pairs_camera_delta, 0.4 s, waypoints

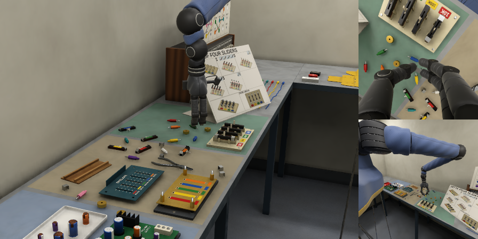R 64 0 1647, 2 90 44, 14 44 -89, 5, tips 0 -15 176, 15 10 177, -15 15 178. Base. Camera 1465, 2 -95 -32

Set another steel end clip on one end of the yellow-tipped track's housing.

position x=+107 y=+0 z=+10 rotation rx=+2.3 ry=+0.3 rz=-1.1 grip=-5 thumb thumb_x=+0 thumb_y=+5 thumb_z=-2 index index_x=+0 index_y=-2 index_z=-1 middle middle_x=+0 middle_y=-6 middle_z=-2 | base forward=+0 left=+0 turn_left=+0.0
